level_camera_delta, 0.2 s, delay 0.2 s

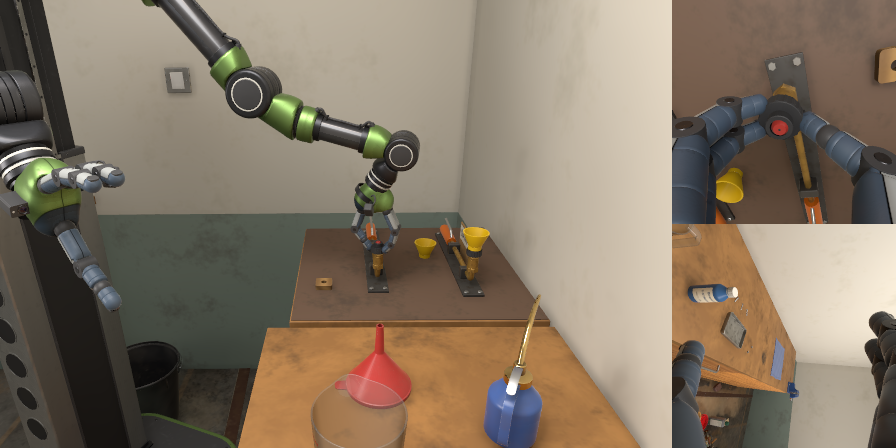R -238 200 448, 76 24 -60, 19 -97 -15, 126, tips 0 -75 146, 12 74 147, -12 74 147. L 92 473 1031, 8 100 -3, -95 9 31, 23, tips 0 20 144, 12 -21 146, -12 -20 146. Base. Camera 582, 0 38 93, 100 1 0

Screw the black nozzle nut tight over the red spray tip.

R500500500500500500500t500500500i500500500m500500500 L502499501500593500485t500475488i500522491m500522491 B500500500
